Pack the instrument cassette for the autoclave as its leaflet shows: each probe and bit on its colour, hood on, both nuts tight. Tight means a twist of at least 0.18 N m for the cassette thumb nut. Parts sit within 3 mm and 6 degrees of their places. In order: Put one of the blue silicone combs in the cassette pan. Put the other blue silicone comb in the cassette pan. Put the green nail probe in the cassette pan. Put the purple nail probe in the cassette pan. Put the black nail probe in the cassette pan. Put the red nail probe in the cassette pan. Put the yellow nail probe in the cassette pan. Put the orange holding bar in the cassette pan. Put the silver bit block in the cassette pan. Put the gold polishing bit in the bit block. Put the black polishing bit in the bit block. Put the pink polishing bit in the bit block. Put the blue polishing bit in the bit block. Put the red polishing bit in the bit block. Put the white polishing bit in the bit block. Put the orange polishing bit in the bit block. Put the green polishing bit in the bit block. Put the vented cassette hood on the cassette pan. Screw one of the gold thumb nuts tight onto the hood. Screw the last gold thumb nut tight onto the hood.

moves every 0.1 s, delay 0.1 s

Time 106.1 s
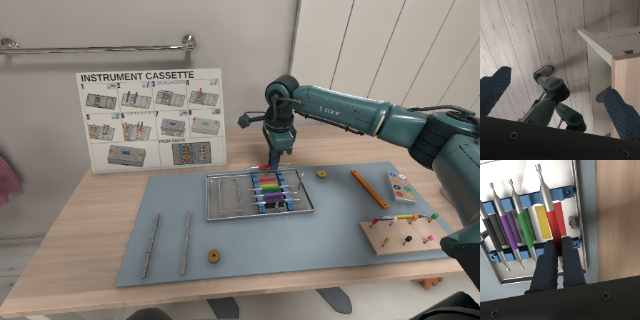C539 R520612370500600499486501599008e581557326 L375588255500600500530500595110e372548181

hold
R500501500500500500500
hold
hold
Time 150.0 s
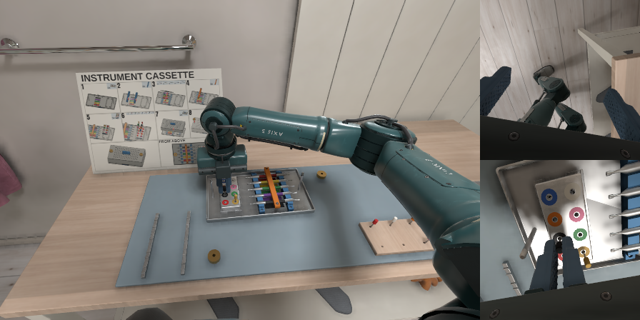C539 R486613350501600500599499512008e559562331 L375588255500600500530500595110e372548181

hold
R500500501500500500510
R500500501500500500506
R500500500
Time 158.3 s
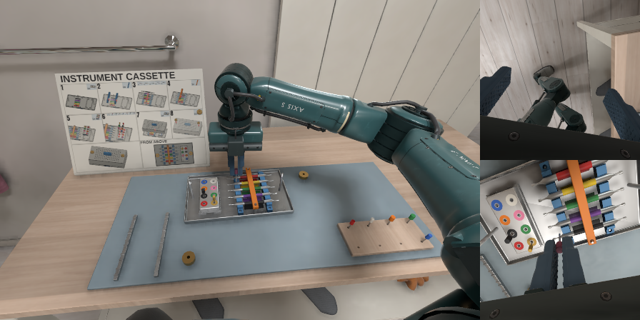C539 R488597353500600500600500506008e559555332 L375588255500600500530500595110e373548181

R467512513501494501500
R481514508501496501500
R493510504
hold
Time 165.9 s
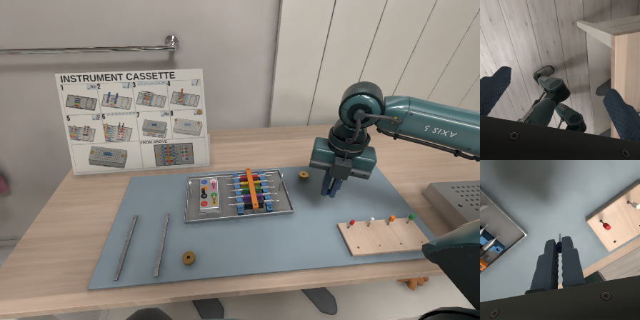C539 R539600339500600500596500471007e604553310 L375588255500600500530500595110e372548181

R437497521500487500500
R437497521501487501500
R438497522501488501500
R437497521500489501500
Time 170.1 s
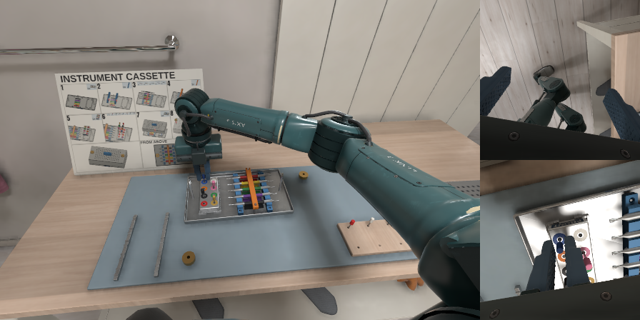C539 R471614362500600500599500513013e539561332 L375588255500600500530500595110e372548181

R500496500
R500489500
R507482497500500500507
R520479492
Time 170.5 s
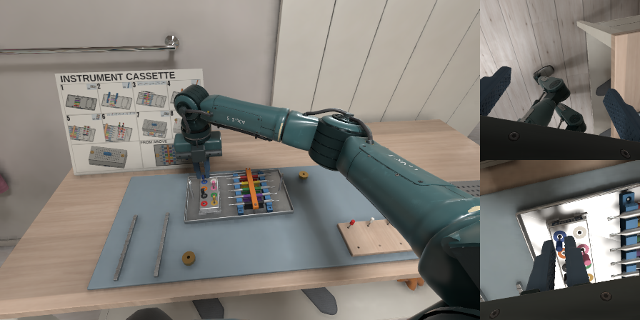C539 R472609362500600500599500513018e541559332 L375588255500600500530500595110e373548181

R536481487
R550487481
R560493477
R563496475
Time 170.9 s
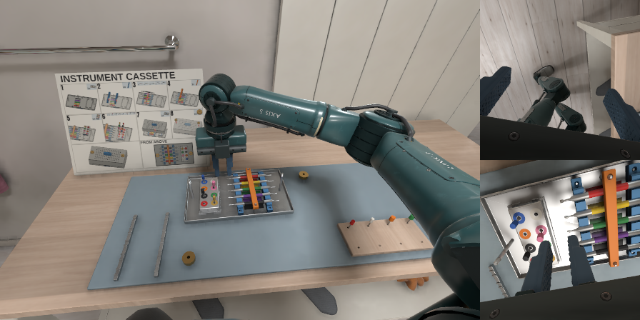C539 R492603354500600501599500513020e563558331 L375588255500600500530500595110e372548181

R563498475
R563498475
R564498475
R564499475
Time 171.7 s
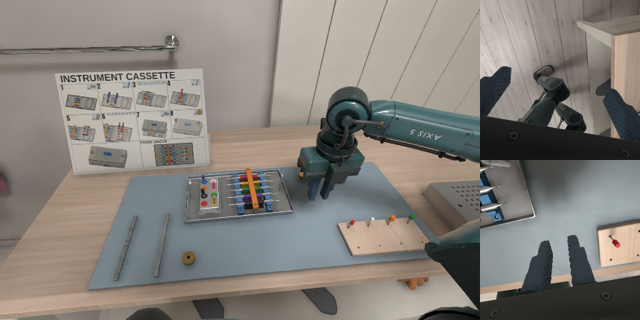C539 R547602333500600500599500512020e614548298 L375588255500600500530500595110e372548181

R544509482
R529514488
R515513494
hold
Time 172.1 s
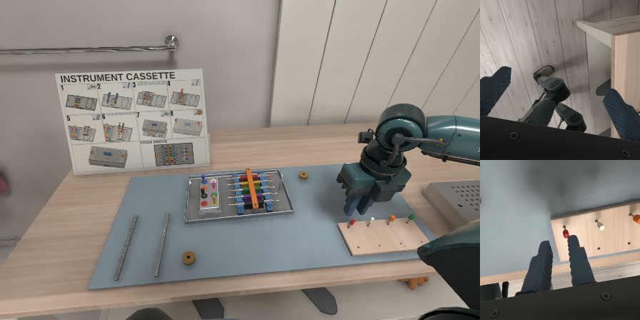C539 R561606328500600500599500513020e621541284 L375588255500600500530500595110e372548181

R501502500
hold
hold
R501509500
R501518501
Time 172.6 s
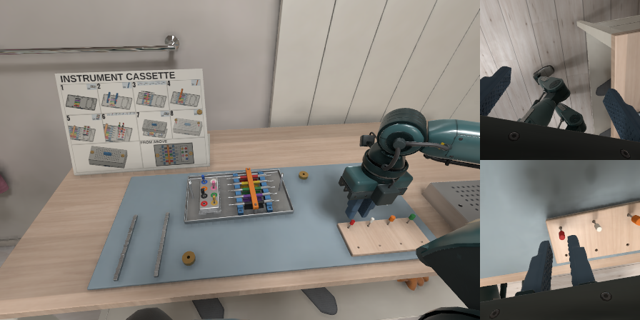C539 R561608328500600500599500513020e621541284 L375588255500600500530500595110e372548181

R501520501
R500517500501500500480
R500510500
R500503500500500500500
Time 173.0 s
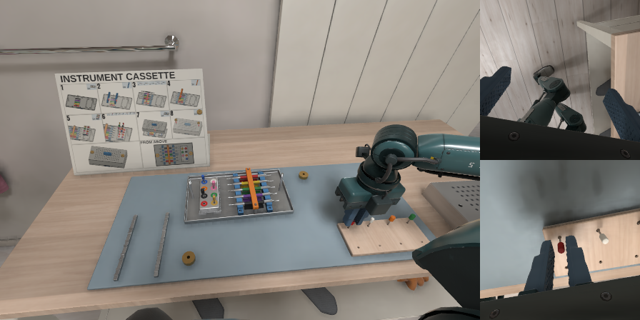C539 R561615328500600500599500513008e621542285 L375588255500600500530500595110e372548181

R500500500
R500499500
R500493500
R498486500
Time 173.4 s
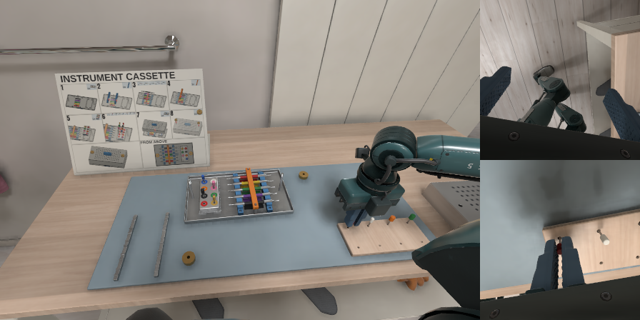C539 R561614328500600500599500513006e621542285 L375588255500600500530500595110e372548181

R489480502
R477478504
R460481507499500500500
R447486509e471522550
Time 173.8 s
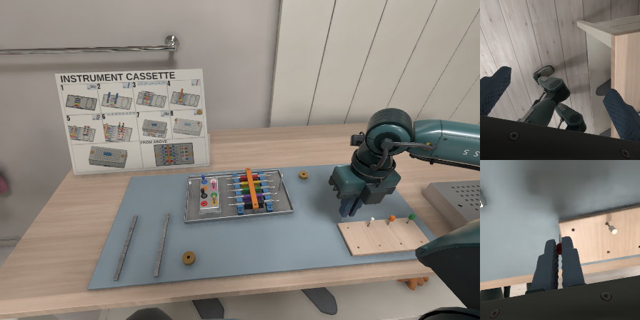C539 R551606330500600500599500513006e617546293 L375588255500600500530500595110e372548181

R439489511499500500500e460523556
R438492512
R437494511499500500500
R437493511
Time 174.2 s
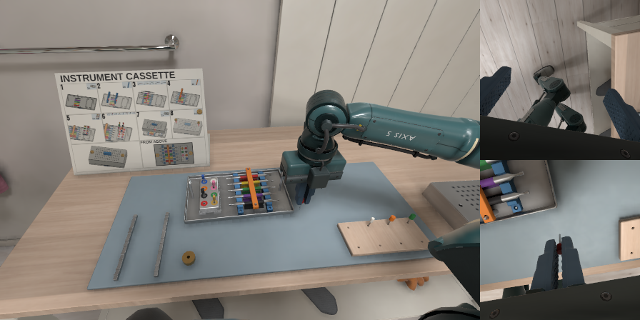C539 R524601334501600498599500512006e596555316 L375587255500600500530500595110e372548181

R437493511499500500500
R437494511
R437494511
R438495511500500501500
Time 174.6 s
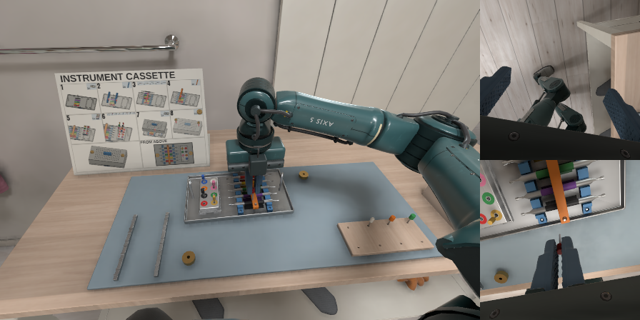C539 R497598339501600497599499512006e569558330 L375587255500600500530500595110e372548181

R443499510
R450504509500500501500
R465510507
R480513505
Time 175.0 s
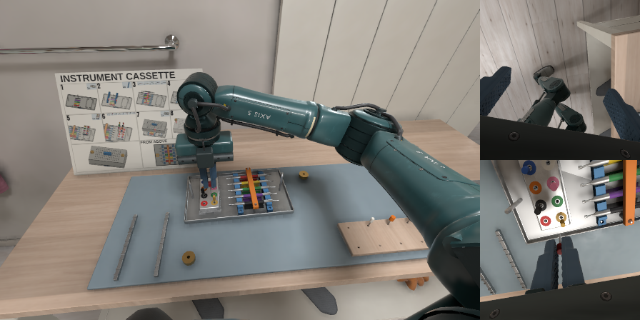C539 R476600343501600496599499512006e548558333 L375588255500600500530500595110e373548181

R491509503
hold
R500501500
R501501500
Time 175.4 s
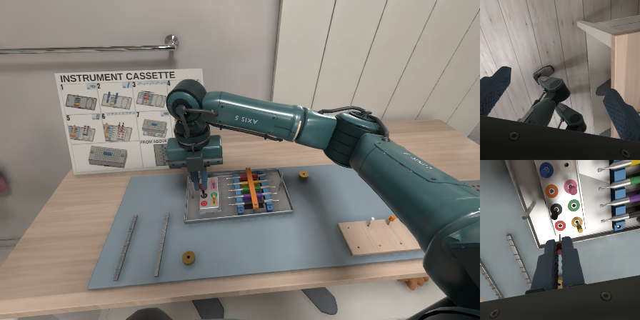C539 R473602343500600497599500512006e546559333 L375588255500600500530500595110e372548181

hold
hold
R500511501498500499500
R501521501497500499500
R500519501
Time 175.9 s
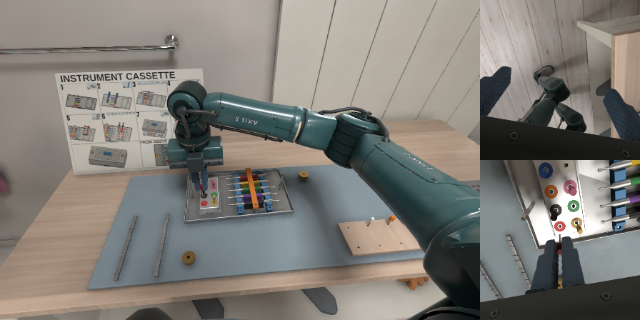C539 R473606344501600495599499512006e546561332 L375588255500600500530500595110e372548181

R500511501
R500511500
R500514500
R500510500
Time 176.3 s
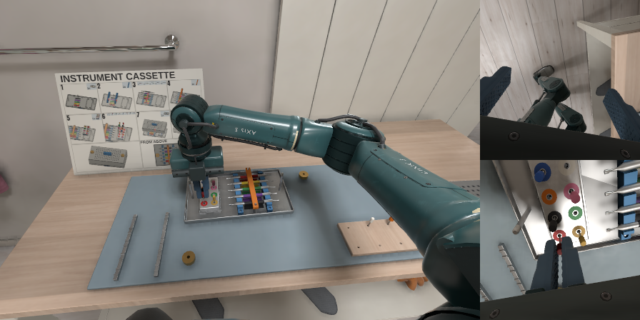C539 R473612344501600494599500512006e546563332 L375588255500600500530500595110e372548181

hold
hold
R500501500500500500510
R500501500500500500507
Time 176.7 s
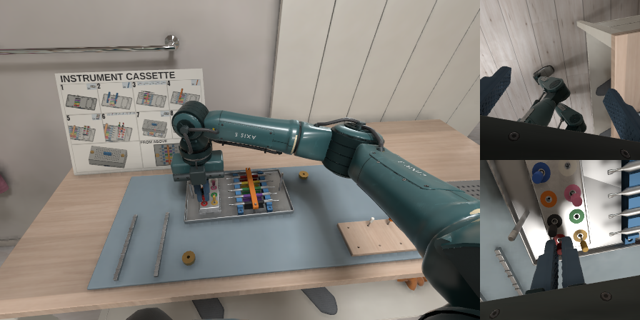C539 R473613344501600494599500512007e546564331 L375588255500600500530500595110e372548181

hold
hold
R500496500
R500489500
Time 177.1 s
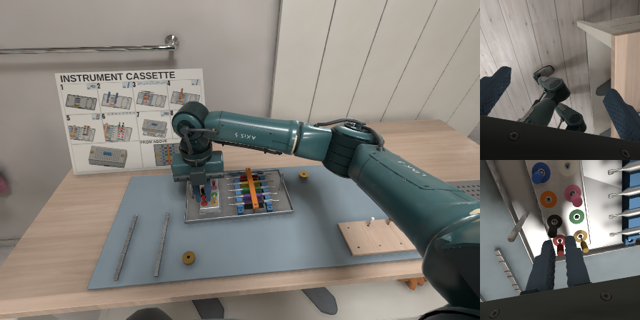C539 R473613344501600494599500512013e546564331 L375588255500600500530500595110e372548181

R506483499500501500506
R517480497500503500500
R532481496500506500500
R547486493501509500500
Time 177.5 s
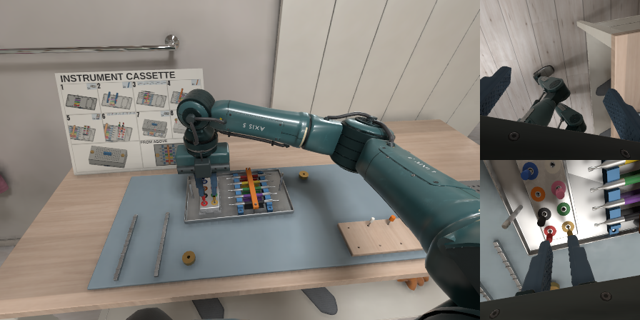C539 R481605343501600494600500508019e554561332 L375588255500600500530500595110e373548181

R557492491501512500500
R561496491500513500500
R562498491500514500500
R562499490501515499500
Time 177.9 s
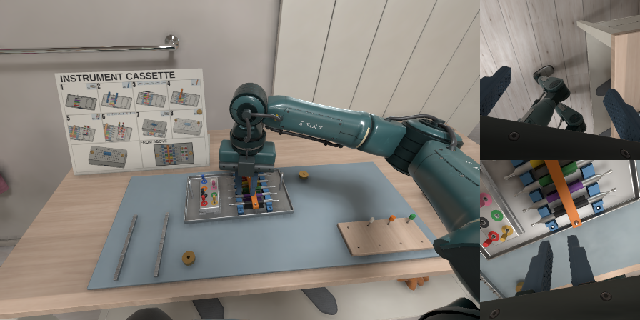C539 R507602339499600496599501488019e580560326 L375588255500600500530500595110e372548181

R562498490501516499500
R563498491500517499500
R562499491500516499500
R563499491501516499500
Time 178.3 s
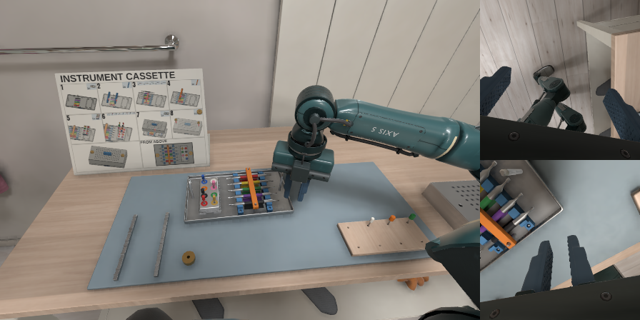C539 R534602335499600498593500464019e604554309 L375588255500600500530500595110e372548181

R562498491501515499500
R562498490501514500500
R559501491501512500500
R554505492500510499500
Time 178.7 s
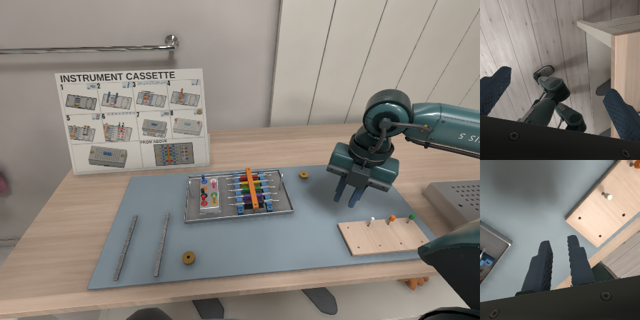C539 R560601331499600500584501445019e621541285 L375587255500600500530500595110e372548181

R542510494500508499500
R527514496500505499500
R514512498
R505506500500501500500
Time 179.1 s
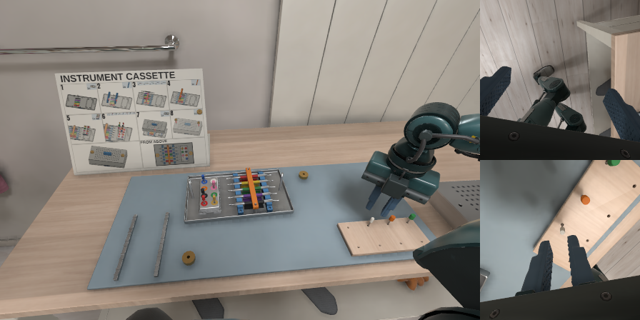C539 R573606329500600500579500439019e623535275 L375587255500600500530500595110e372548181

hold
hold
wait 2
R499510499
R499519499500500499500
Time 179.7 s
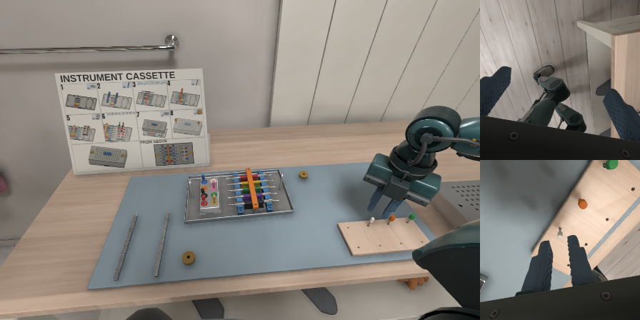C539 R574607329500600500579500438019e623535275 L375588255500600500530500595110e372548181

R500521500
R500517500500500500481
R500509500
R500503500
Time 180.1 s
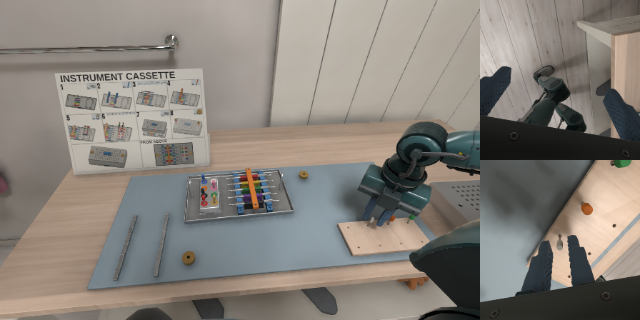C539 R573615329500600500579500439015e623536278 L375587255500600500530500595110e372548181

hold
hold
hold
R500499500
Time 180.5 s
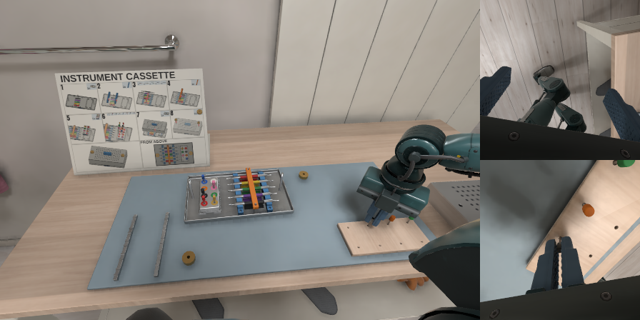C539 R573615329500600500579500438006e623536278 L375588255500600500530500595110e372548181

R500493500
R498486501e502502496
R490481503500498500500
R479478507500495500500
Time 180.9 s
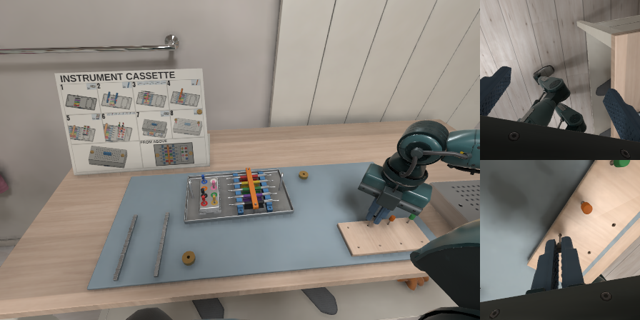C539 R573611329500600500579500439006e623537278 L375588255500600500530500595110e372548181

R463481513500492500500
R449486518500490500500
R442491521500488500500
R441493522500486500500
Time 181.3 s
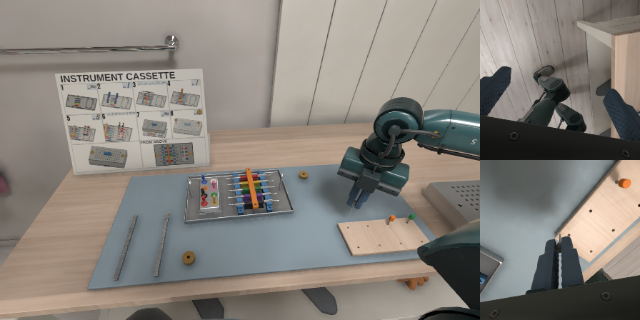C539 R555604335500600500586500450006e615547296 L375588255500600500530500595110e372548181

R441494522501485500500e457522553
R441495521501484500500e453516548
R440495521500484500500e448513544
R440495521500484500500e447509538
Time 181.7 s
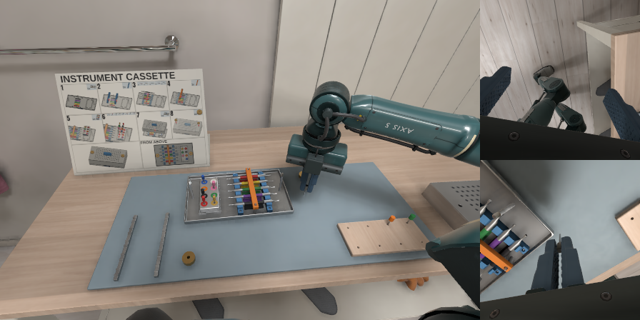C539 R529601345501600500596499471006e594556318 L375588255500600500530500595110e372548181

R440494521501484501500
R440494521501485501500
R441495521501486500500
R442496521501486500500
